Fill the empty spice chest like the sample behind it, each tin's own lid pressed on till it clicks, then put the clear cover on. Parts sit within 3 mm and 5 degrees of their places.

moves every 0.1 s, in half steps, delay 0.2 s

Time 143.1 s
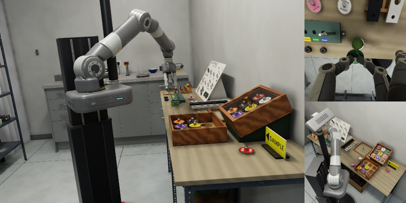C514 R527579670500600500500500400007t500484675i530618662m500514678r470625656e487472588

R507516498
R515534495
R526546491
R533548489
R525550490
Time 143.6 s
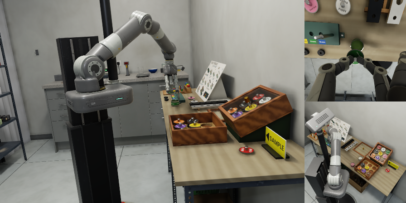C514 R529584669500600500500500400007t500484675i530624658m500514678r470626655e488474588

R512546495
R504534498
R500522500
R500514500
R500512500
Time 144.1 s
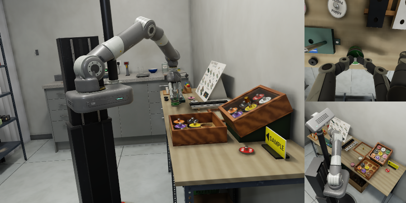C514 R534596667500600500500500400007t500484675i530624658m500514678r470626655e493481590

hold
hold
R498514499i500502498
R498522499
R498530499
R498536499
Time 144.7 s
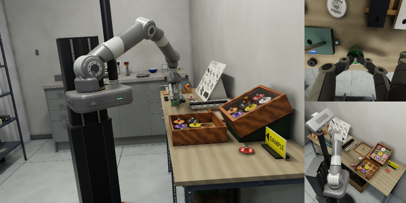C514 R534597667500600500500500400006t500484675i530624657m500514677r470626655e493482590

hold
hold
R501526498
R501518498
R501510498
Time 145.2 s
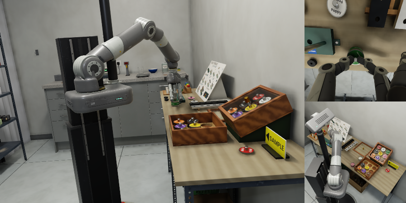C514 R534597667501600501500501400006t500485674i530626656m500514677r470626655e493483590

R501506498
R501504498
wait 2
R498502499
R498496499e505500494
R498476499e502490491
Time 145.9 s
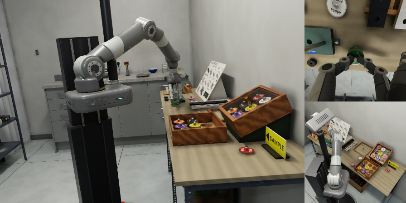C514 R534597667500600500500500400006t500484675i530626656m500514677r470626655e493482590

R501452496
R504424480500504500500
R507410458500510500500
R515416425500514500500
R518434399499516502500
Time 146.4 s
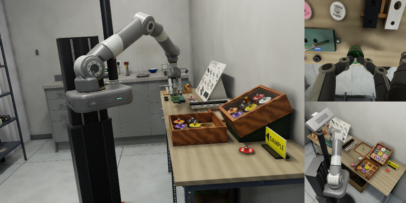C514 R535585664500600500498500400006t500484675i530626656m500514677r470626655e492477587

R522456384499516502500
R521472378499518502500
R522484374499520502500
R524492375499520502500e489462427
R524498375499520502500
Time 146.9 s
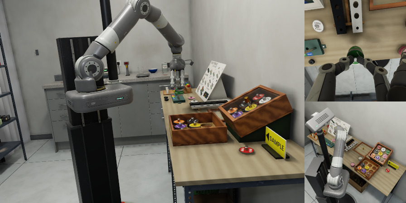C514 R540572635501600500482500402006t500484675i530626656m500514677r470626655e487457568

R524500375499520502500
R522498374500522500500
R521498375500522500500
R524498375499522502500
R524500375497522500500
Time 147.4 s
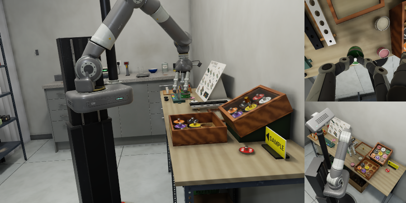C514 R546571601500600501463501407006t500484675i530626656m500514677r470626655e483448549

R524500375497522500500
R522498376499522502500
R524500375500522500500
R524500375500520500500e495498454
R522498374497520500500e500500455
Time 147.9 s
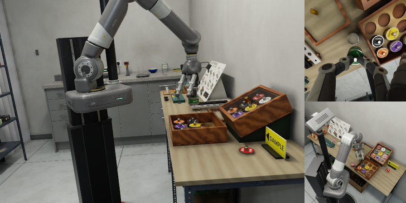C514 R552571566500600500444500417006t500484675i530626656m500514677r470626655e478444537

R522498374497520500500
R522500376500518500500
R522500376500516500500
R522500384498514499500
R518500397498512499500
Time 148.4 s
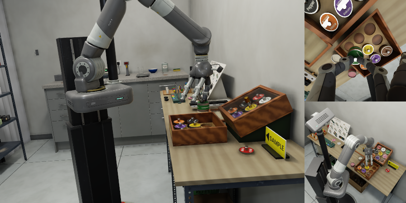C514 R558571531500600500430500429006t500484675i530626656m500514677r470626655e478444525

R515502415500510500500
R512506431499508502500
R507516458
R503520487
R500516500498500499500
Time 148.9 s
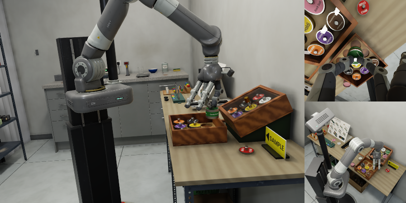C514 R563572507499600500423500436006t500484675i530626656m500514677r470626655e481447516

hold
hold
hold
hold
R499518502
R499536502
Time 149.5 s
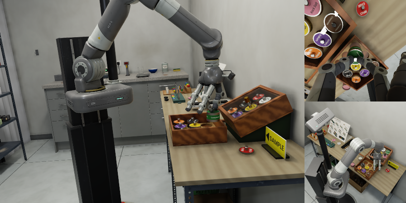C514 R563575507500600500423500436006t500484675i530626656m500514677r470626655e483449515

R502552501
R502560501
R500558500
R498548499
R498534499
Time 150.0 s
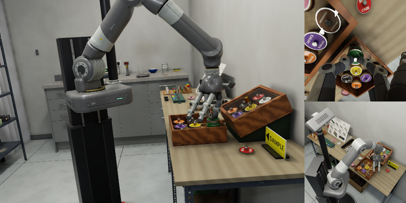C514 R563586507500600500423499436006t500484675i530626656m500514677r470626655e488453514

R500522500e508512488
R497518500e505510488
R498514499e505506494
R500508500e504502498
Re503502500
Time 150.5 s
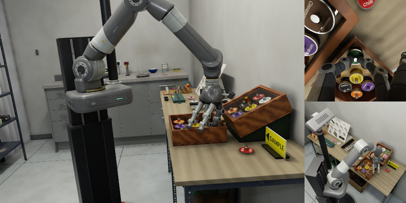C514 R563595507500600500423500436006t500484675i530626656m500514677r470626655e492458512

hold
R500504500
Rt500520490m500467482
R500502500t500507497m500488495
R500500500t500499500m500501500
Rt500498500m500502500
R500498500t500497500m500502500
R500496500t500496500m500503500
R500494500t500492500m500508500r500499501
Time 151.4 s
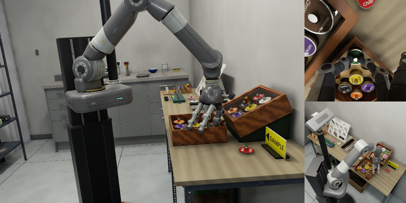C514 R563596507500600500423500436011t500482675i530626656m500517678r470626655e492458511

Rt500493501i500499501m500507500
Rm500504500r500499501
Rr500499501
hold
R500496500t500502500m500497500
R498476499t500506498i500498502m500491497r500498501
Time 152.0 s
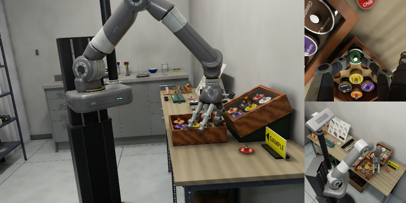C514 R563595507500600499423500436026t500474676i530625657m500524678r470625656e492457512

R500450497t500502500i500499500m500498500r500499500
R507424485500504500500t500507498i500498502m500490497r500498502
R520410467500506500500t500515495i500495505m500479492r500495504
R541422438502508501500t500502500i500501500m500497500r500500501
R555448412502512501500t500494502i500502498m500510504r500502498
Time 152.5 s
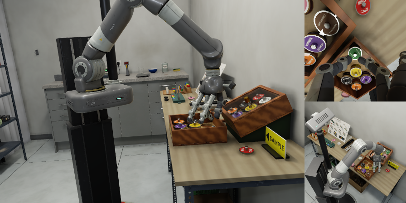C514 R564582504500600499422500437012t500480674i530624658m500515676r470624658e487453513

R565480398502512501500
R568502395500512500500i500502498
R561528405500512500500i500504497r500501499
R551548420498510499500
R533560447498506499500i500502498
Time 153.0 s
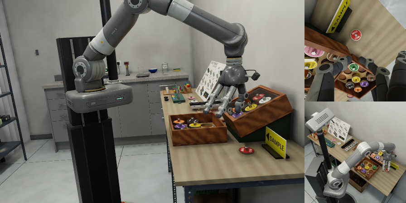C514 R580573480499600500416500446019t500477675i530622659m500520678r470624657e492461505

R516562472500504497500
R506550490
R501534498
R499520502
hold
